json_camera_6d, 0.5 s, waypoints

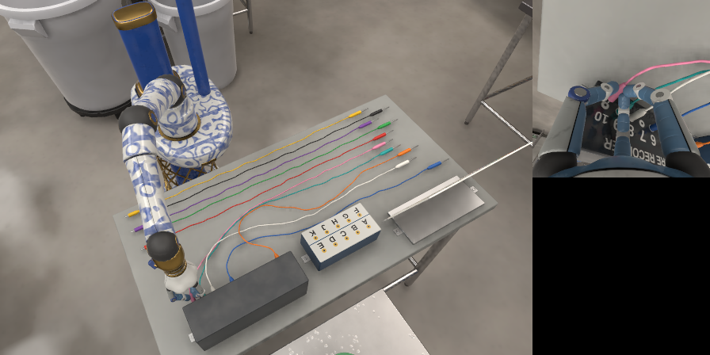R -212 332 1084, 13 68 72, 82 -49 31, 6, tips 0 -12 145, 6 8 143, -5 8 143. Base. Camera 2007, -4 -56 -83
{"arm": {"position": [-0.212, 0.332, 1.084], "rotation": [-0.564, -0.550, 0.617, 0.816, -0.486, 0.313], "gripper": 0.006, "thumb": [0.000, -0.012, 0.145], "index": [0.006, 0.008, 0.143], "middle": [-0.005, 0.008, 0.143]}, "base": [0.000, 0.000, 0.000]}

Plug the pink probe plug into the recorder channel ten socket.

{"arm": {"position": [-0.207, 0.340, 1.078], "rotation": [-0.566, -0.537, 0.625, 0.814, -0.486, 0.320], "gripper": 0.015, "thumb": [0.000, 0.011, 0.131], "index": [-0.016, -0.009, 0.124], "middle": [0.015, -0.009, 0.126]}, "base": [0.000, 0.000, 0.000]}
